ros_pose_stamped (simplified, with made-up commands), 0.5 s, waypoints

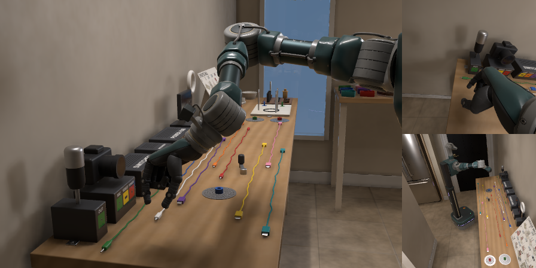R 561 -248 123, 34 24 -91, 57 -82 0, 16, tips 15 25 124, 15 68 125, 6 44 75, -10 40 66, -21 39 60. Base. Camera 805 555 454, -39 -89 -23, -92 40 -2
pose: {position: {x: 0.5606, y: -0.2480, z: 0.1231}, orientation: {x: -0.932, y: -0.292, z: -0.205, w: 0.066}}
gripper: {position: 0.0165}
thumb: {thumb_x: 0.0150, thumb_y: 0.0246, thumb_z: 0.1242}
index: {index_x: 0.0153, index_y: 0.0685, index_z: 0.1253}
middle: {middle_x: 0.0061, middle_y: 0.0437, middle_z: 0.0746}
ring: {ring_x: -0.0101, ring_y: 0.0403, ring_z: 0.0661}
little: {little_x: -0.0215, little_y: 0.0389, little_z: 0.0598}
base: {forward: 0.0000, left: 0.0000, turn_left: 0.000}

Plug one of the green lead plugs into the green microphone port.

pose: {position: {x: 0.6257, y: -0.3307, z: 0.0507}, orientation: {x: -0.945, y: -0.185, z: -0.266, w: 0.052}}
gripper: {position: 0.0162}
thumb: {thumb_x: 0.0151, thumb_y: 0.0231, thumb_z: 0.1242}
index: {index_x: 0.0152, index_y: 0.0701, index_z: 0.1253}
middle: {middle_x: 0.0060, middle_y: 0.0437, middle_z: 0.0748}
little: {little_x: -0.0212, little_y: 0.0389, little_z: 0.0600}
base: {forward: -0.0001, left: -0.0002, turn_left: 0.000}
